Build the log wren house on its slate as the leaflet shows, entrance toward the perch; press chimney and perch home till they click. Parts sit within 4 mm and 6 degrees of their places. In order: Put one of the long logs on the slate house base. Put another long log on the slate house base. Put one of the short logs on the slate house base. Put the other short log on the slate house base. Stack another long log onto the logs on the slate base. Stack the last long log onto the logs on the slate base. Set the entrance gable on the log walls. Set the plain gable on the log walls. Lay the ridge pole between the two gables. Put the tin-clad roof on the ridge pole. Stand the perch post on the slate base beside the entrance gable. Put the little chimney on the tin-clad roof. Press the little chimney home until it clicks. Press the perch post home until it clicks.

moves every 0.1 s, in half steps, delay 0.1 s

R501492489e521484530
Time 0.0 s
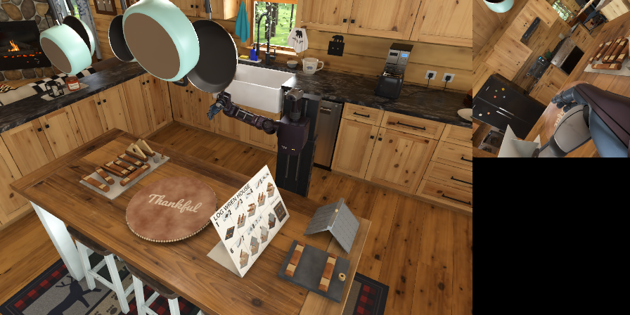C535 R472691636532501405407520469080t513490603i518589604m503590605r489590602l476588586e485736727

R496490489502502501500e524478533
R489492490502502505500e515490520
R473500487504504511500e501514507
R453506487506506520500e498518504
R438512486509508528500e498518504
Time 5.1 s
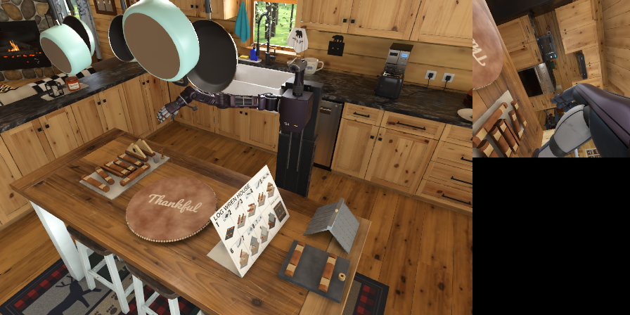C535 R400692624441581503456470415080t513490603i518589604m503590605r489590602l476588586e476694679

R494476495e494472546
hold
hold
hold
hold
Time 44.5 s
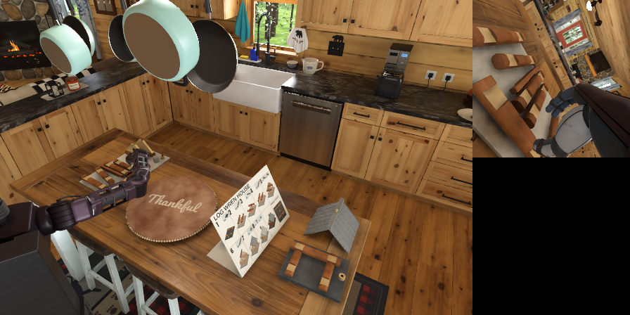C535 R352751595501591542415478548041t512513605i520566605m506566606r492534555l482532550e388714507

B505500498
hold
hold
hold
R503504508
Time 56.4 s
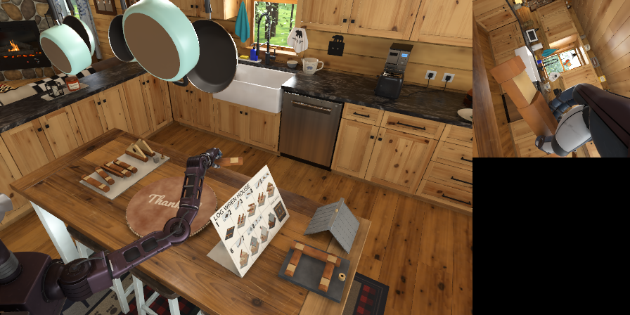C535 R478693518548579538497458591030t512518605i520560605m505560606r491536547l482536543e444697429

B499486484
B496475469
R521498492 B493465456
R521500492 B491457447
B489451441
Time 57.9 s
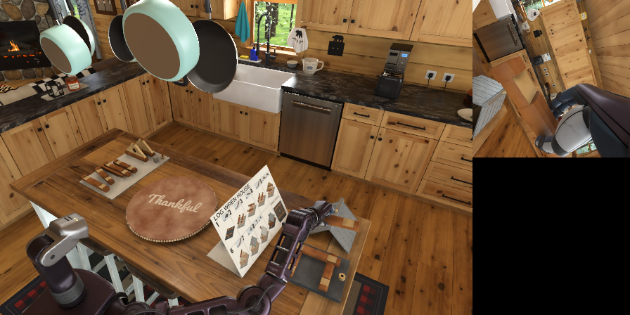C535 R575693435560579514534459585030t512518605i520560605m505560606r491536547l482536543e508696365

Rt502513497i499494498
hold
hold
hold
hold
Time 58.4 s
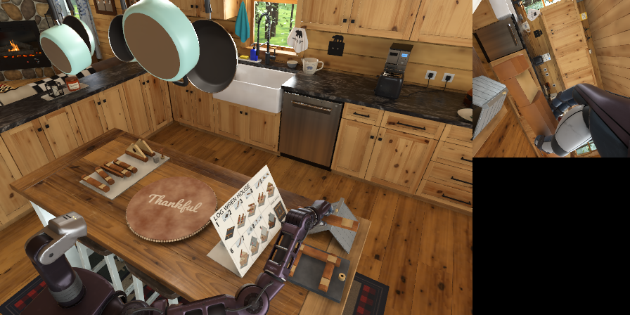C535 R576693435559579514534459585030t513518605i520560605m505560606r491536547l482536543e508696366

R504522502499500502500
R504550495497500505500
R501580489494502508500
R494598488493502510500
R490612489492502512500
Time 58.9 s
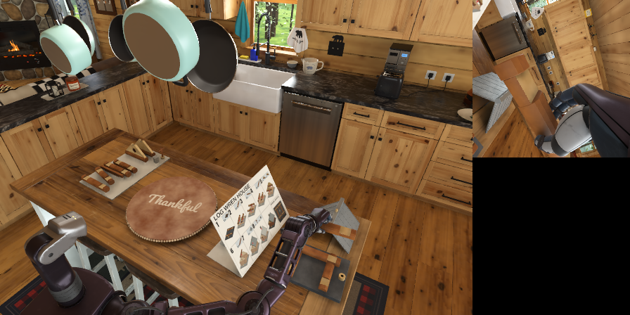C535 R574707432556582511537464586030t513518604i520560605m505560606r491536547l482536543e508701360

R487614490492502512500
R487612490492502512500
R488612488492502512500
R491612487492502512500
R490610489492500512500
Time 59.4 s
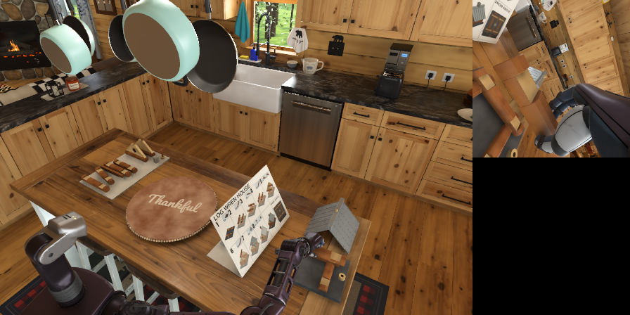C535 R570736428548588504541473587030t513518604i520560605m505560606r491536547l482536543e508709353

R493590492496500509500
R495566496497502507500
R500536500
hold
hold
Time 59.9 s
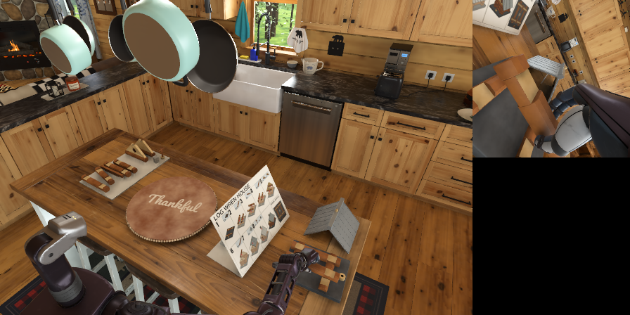C535 R568750426543590501543478587030t513518604i520560605m505560606r491536547l482536543e508713352

hold
hold
Rt500512497i499494499m500493498
R502500505
hold
R503500504
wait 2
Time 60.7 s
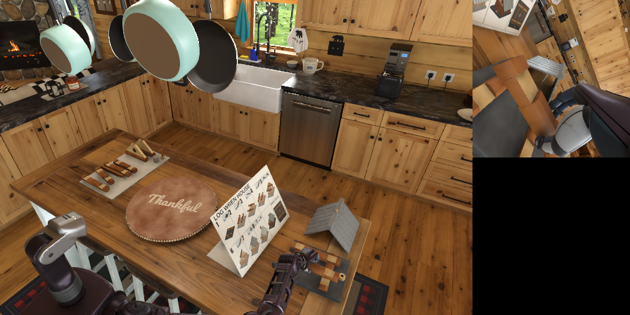C535 R568750426543590501543478587030t513517604i520560605m506560606r491536547l482536543e508713352

hold
R504526511499500497500e503486466
R505550518496500494500e500496476
R505566522497500492500
R505564522497500492500
R504548515
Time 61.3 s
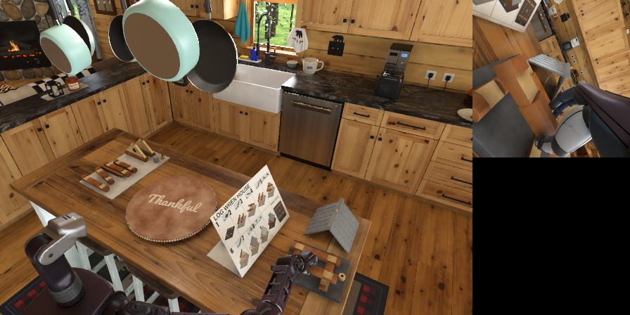C535 R568759428547589500542478588030t513517604i520560605m506560606r491536547l482536543e507717356

R505528509
R505520504
R505522503
R506524505
R506520505
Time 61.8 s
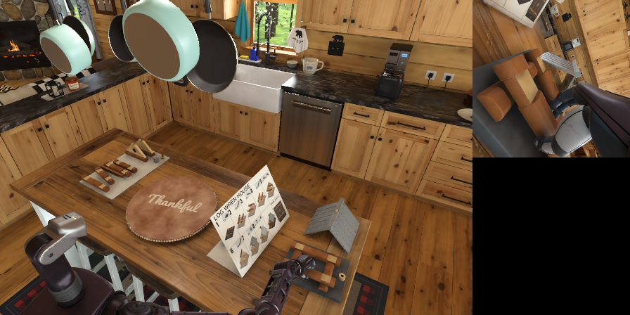C535 R568765429548588499542478588030t513517604i520560605m506560606r491536547l482536543e506719357

R506514505
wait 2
Rt500509498i500496499m500495498
Rt500503500i500498500m500498500
Rt500499500i500501500m500501500
Rt500497500i500503500m500503500
Rt500496500i500505500m500505500
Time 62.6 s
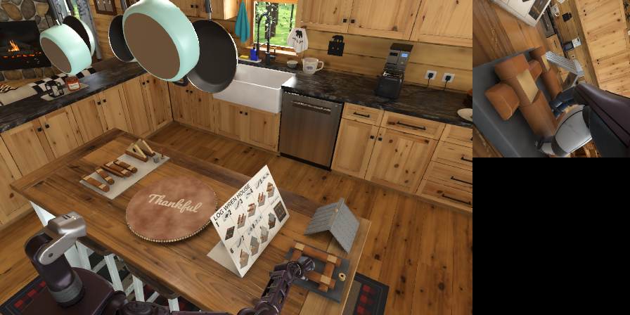C535 R568767429548588499542478588032t513516604i520561605m506561606r491536547l482536543e505720358

Rt500496500
Rt500498500i500502500m500504500r500500501l500499502
Rr501497503
R505500504m500501499r500498505l501498504
R505490504i500501500r500499503l501498503
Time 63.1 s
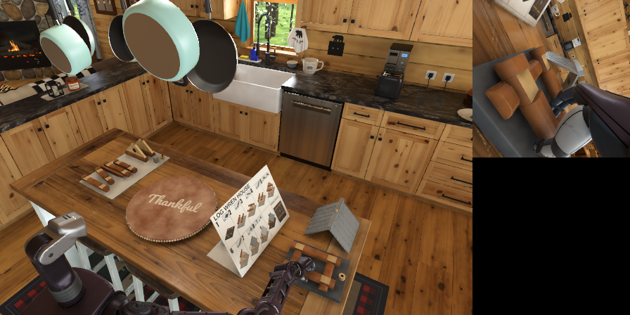C535 R568767429548588499542478588041t512513604i520565605m506567606r492534549l481535544e506720358

R506476505r500500502l501499504
R506450505r500500502l500499503
R505430504l500500502
R503430504r500500502l500500502
R503446504r500500502
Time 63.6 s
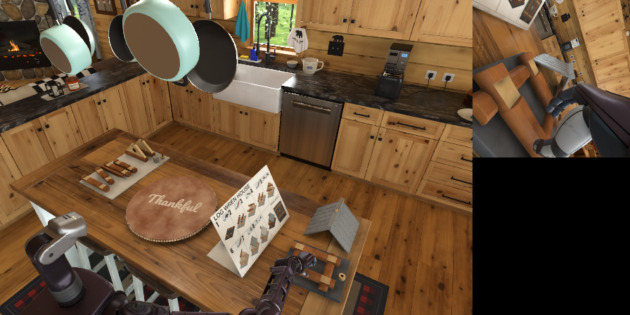C535 R568756429548588499542478588041t512512604i520566605m506567605r491534553l482533549e507715355

R505470504m499499500
hold
Rr500500501
hold
hold
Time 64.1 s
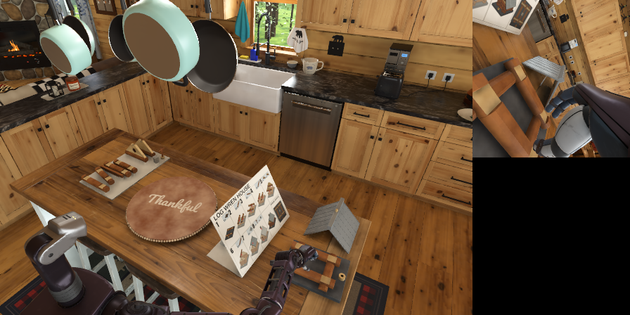C535 R567750429548588499542478588041t512512604i520566605m505566605r492534556l482533550e507713355

R504502506
R499504511502502501500
R491508518504504502500
R479514526508506502500e499508464
R473516529512510503500e496520463
R469516528516514503500e493532463
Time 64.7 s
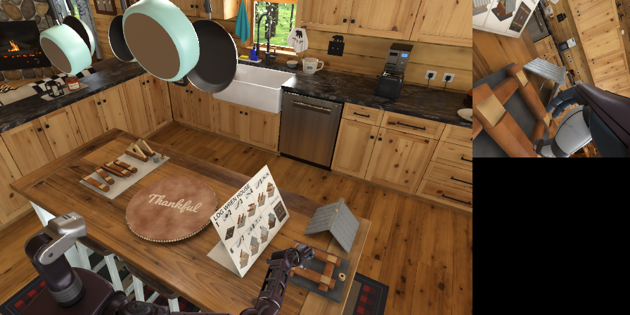C535 R563752433546589502546474585041t512512604i520566605m505566605r492534556l482533550e506717356

R470516521522520504500e491536458
R476514509527528504500e487542452
R484510492531536504500e484546446
R495504473534540503500e480546440
R506500454536544499500e475546431
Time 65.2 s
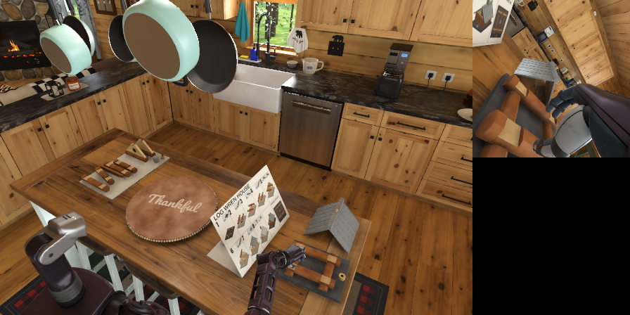C535 R557754433545589512566458563041t512512604i520566605m505566605r492534556l482533550e501732354

R516498437535546497500e475542426
R522496426533548496500e473536425
R522494426529542496500e476528429
R520494434522536495500
R515496450514526493500
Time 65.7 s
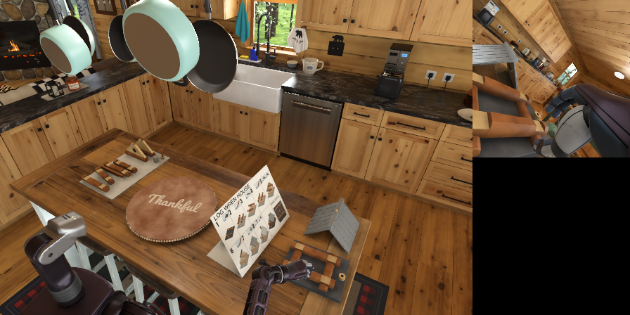C535 R561751415553583518580444523041t512512604i520566605m505566605r492534556l482533550e494742345

R510500474509516495500
R505504494
hold
hold
hold
hold
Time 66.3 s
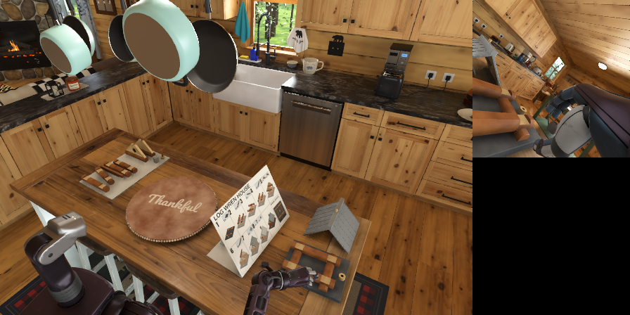C535 R562750411556581518580441515041t512512604i520566605m505566605r492534556l482533550e493743343

hold
R500508504
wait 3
B499501500
B496506502
B491515505
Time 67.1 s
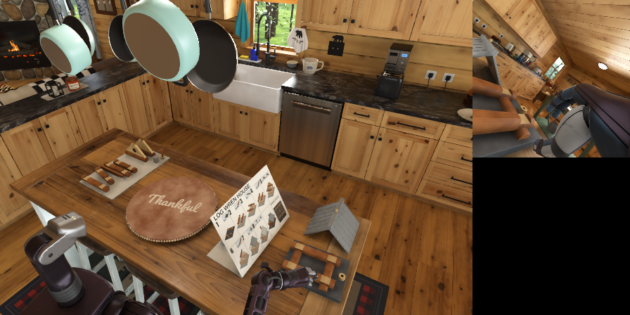C535 R561751411556581517580442515041t512512604i520566605m505566605r492534556l482533550e492743343

B486525508
B480534510
B476541512
B472548515
B469552517
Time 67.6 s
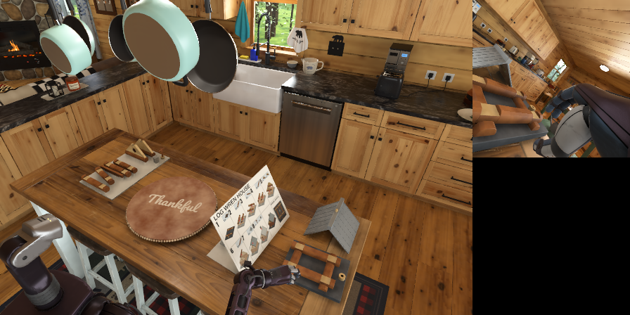C535 R539751414555581520579441518041t512512604i520566605m505566605r492534556l482533550e471743344

B466555517
B466556517
B465558518
B467556518
B468554517
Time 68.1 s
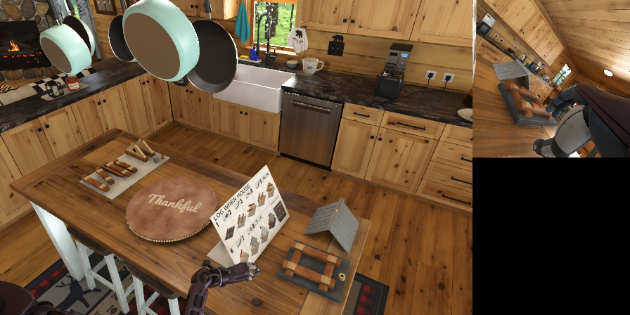C535 R500750419554581523578441523041t512512604i520566605m505566605r492534556l482533550e436743344

B471548515
B474543513
B479534511
B484526508
R509508504 B489518506
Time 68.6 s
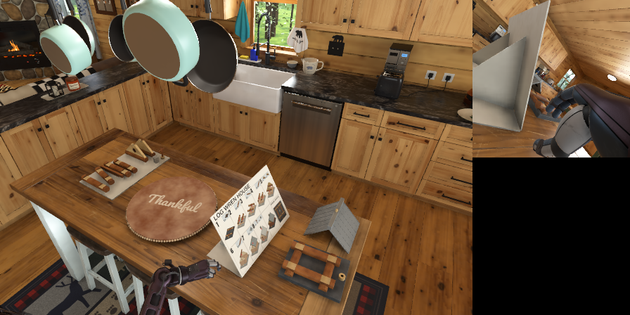C535 R470750419553581526576441527041t512512604i520566605m505566605r492534556l482533550e412743339

B496508503
B502503502
B507505503
B511511506
B515517509
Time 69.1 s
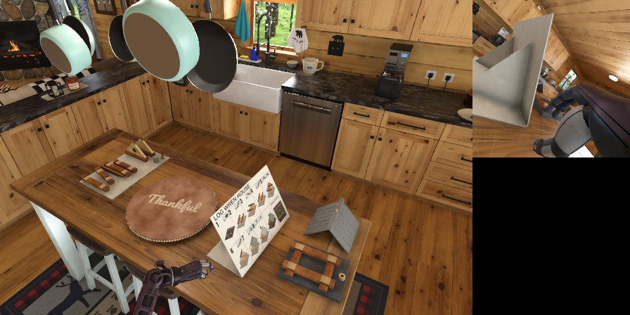C535 R465751422552581527576442528041t512512604i520566605m505566605r492534556l482533550e408743342

B519523511
B522528512
B525532514
R504504502 B529537516
B532541519
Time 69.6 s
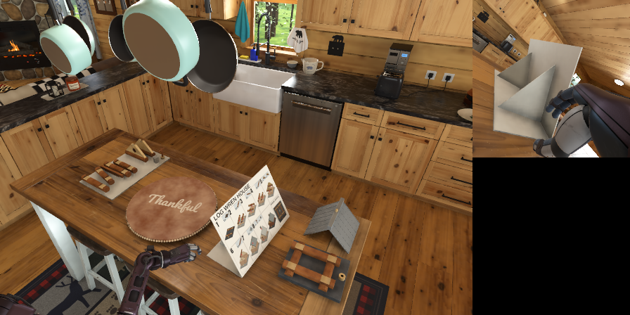C535 R448751445551581529575442531041t512512604i520566605m505566605r492534556l482533550e395743364

B535544521
B536550525
B540552524
B543554524
B544554524
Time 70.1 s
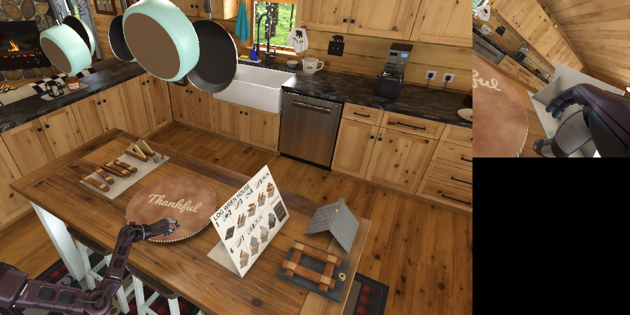C535 R418751482548581533572442538041t512512604i520566605m505566605r492534556l482533550e371743398

B545555525
B546556526
B546557527
B546558527
B546558527
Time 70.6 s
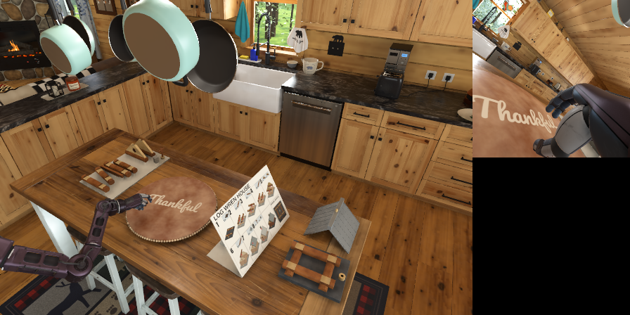C535 R378751522545581538568442544041t512512604i520566605m505566605r492534556l482533550e339743434

B545556526
B543553525
B541551524
B538547522
B536544520
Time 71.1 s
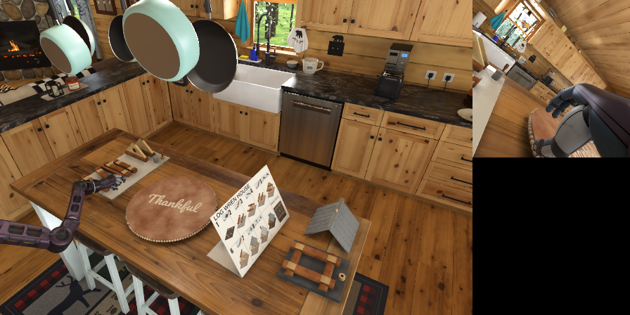C535 R336750557541581542563442550041t512512604i520566605m505566605r492534556l482533550e307743464

B534541519
B530537517
B526533515
B523529513
B518523511
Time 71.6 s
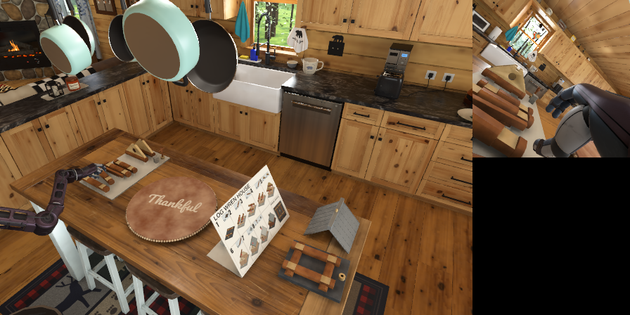C535 R305750579539581544560442554041t512512604i520566605m505566605r492534556l482533550e283743484

B515518509
B510512506
B506507503
hold
hold
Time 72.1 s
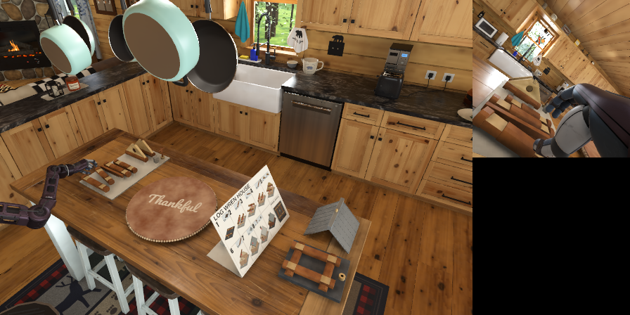C535 R294750586538581545559442556041t512512604i520566605m505566605r492534556l482533550e276743489

hold
hold
hold
R508514515494500504500t500503500i500499500m500499500
R520524527487500509500t501508499i500497500m500497499r500500498l500500499
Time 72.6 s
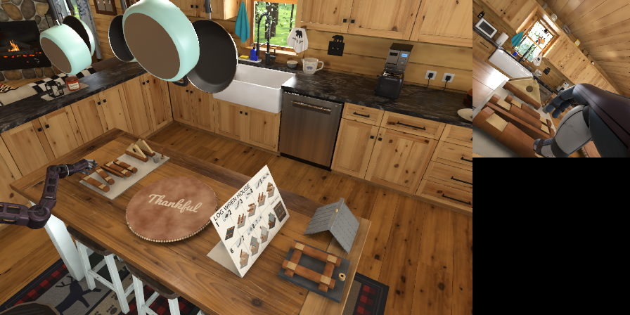C535 R294750586537581545559442556041t512513604i520566605m505566605r492534556l482533550e276743490

R531534541479500512500t500503500i500499500m500499500r500500499
R537540548475500515500t500498500r500500501l501500500
R534538545478500514500r500500501
R529532538481500511500l500500501
R518520524
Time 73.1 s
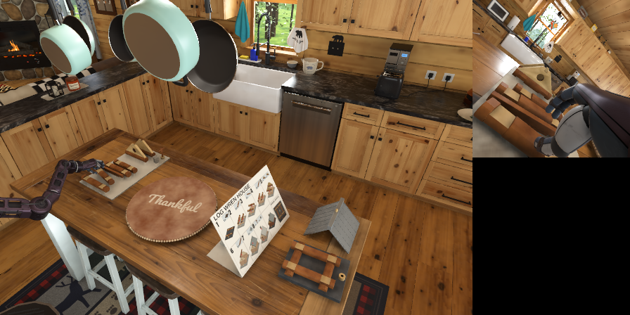C535 R300758594529590531564457564037t513515604i520565605m505565605r492534556l482533550e273739500

R509510513496500503500
hold
hold
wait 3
R506506505
R508506506
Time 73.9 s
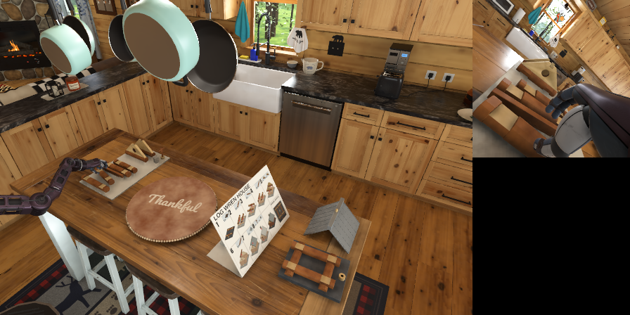C535 R302760596526593527565462566038t513514604i520565605m505565605r492534556l482533551e272737504

hold
hold
hold
R504520506
R504534506
R504544506497500501500
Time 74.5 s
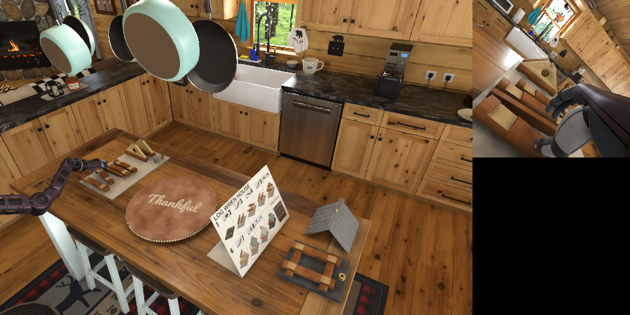C535 R302762596526593527565462566038t513514604i520565605m505565605r492534556l482533551e271738504

R504542506
R502540505
R502534505
R505522504
hold
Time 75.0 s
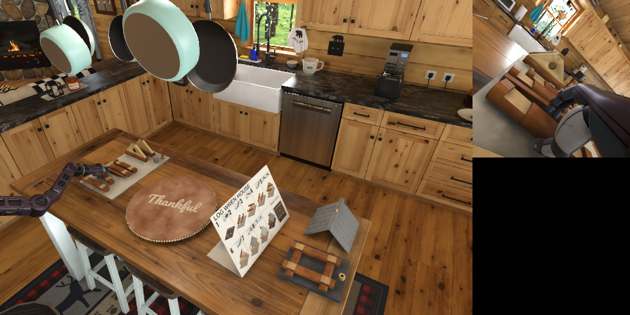C535 R302770596526593526565463566038t513514604i520565605m505565605r492534556l482533551e269741504

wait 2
R504508506
Rt499504500i500496500m500495500
hold
Rt500504500i500496500
Rt500499500i500496500m500502500
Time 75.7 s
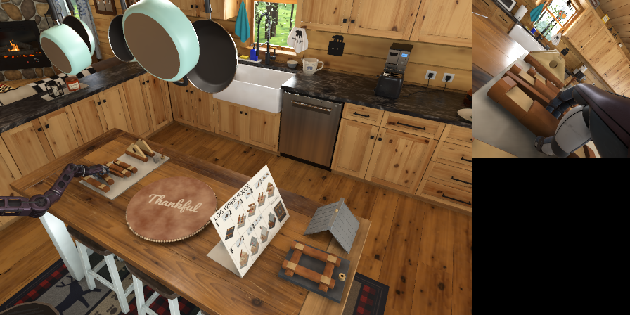C535 R302770596526593526565463566032t513516604i520562605m505562605r492534555l482533550e269741504

Rt500502500i500499500m500499500l500500499
Rt500507499i499498500m500496499r500500498l500500498
Rt501512498i499496499m500493498l501500498
Ri499495499r500500497l501500498
R504504506t501512498i500494499l501501498
R504494506m500494499r500500498
R505480504r500500498l500500498
R504458500500496500500r500500498l500500498
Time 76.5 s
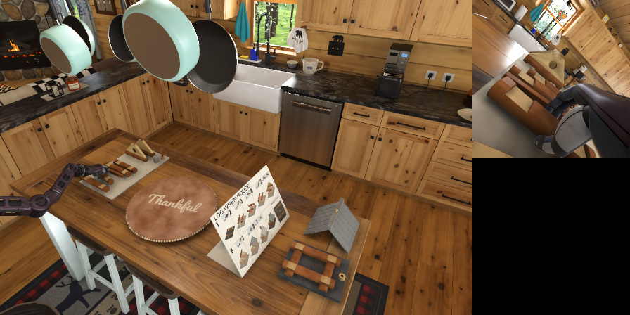C535 R302768596526593526565463566031t513518604i520561605m505561605r492534552l482534547e270740504

R504442486502492501500
R504444460502484501500r500500498l500500498e566468425
R504456435500476500500
R498468420499468502500e572462379
R495472412499464502500r500501498l500501499e552476372
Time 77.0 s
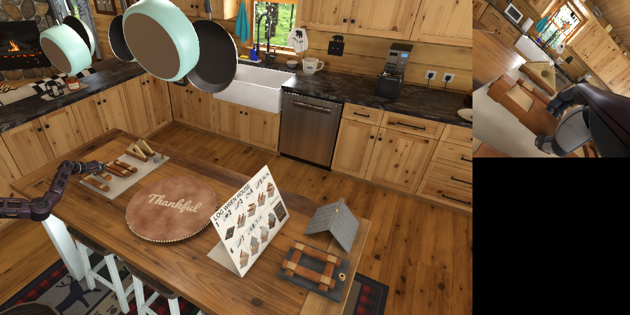C535 R302756586523593530556462574031t513518604i520561605m505561605r492533549l482533544e280735493

R496472410497464501500e534488372
R499472413498466499500e519494381
R502480430498472499500e507500401
R503486451500480500500e500502425
R504496478
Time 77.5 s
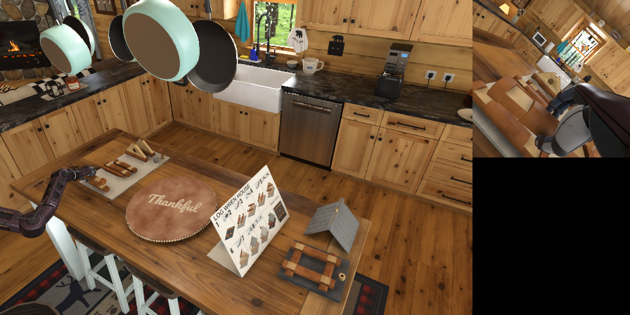C535 R300749565514593535534463586031t513518604i520561605m505561605r492534548l482534543e288731467

R503502495
hold
hold
hold
B496499501
B490496504
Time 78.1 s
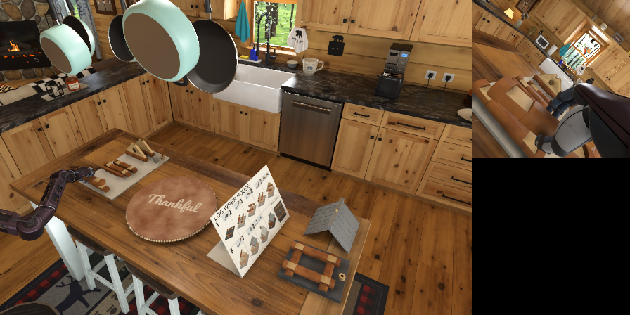C535 R300748562513593535532463587031t513518604i520561605m505561605r492534548l482534543e288731463

B483492507
B476489509
B468486512
B462484515
R500504504500498500500 B456481517
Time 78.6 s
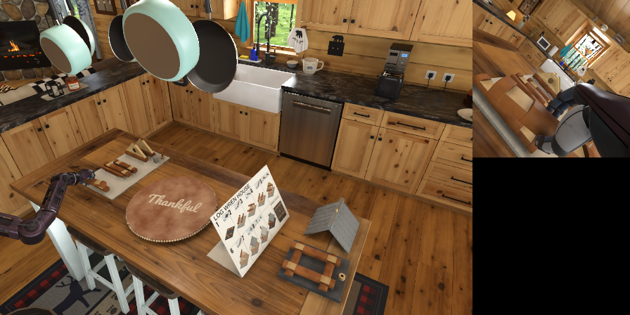C535 R304748555511593535529463588031t513518604i520561605m505561605r492534548l482534543e296731454

B452479518
B447476520
B443475522
B440473523
B437472525
